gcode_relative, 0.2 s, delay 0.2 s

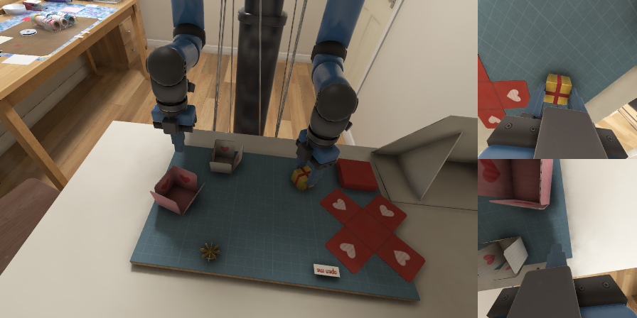R 402 -176 80, 0 0 -100, 1 -100 0, 0. L 424 172 59, 0 0 -100, -86 -51 0, 45. Base. Camera 849 10 537, -68 -3 -73, -12 99 6

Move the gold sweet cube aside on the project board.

T1 G91 G1 X0.0 Y0.0 Z0.0 A0.0 B0.0 C0.0 S0.1
T2 G91 G1 X2.9 Y-1.1 Z13.6 A0.0 B0.1 C1.0 S39.2
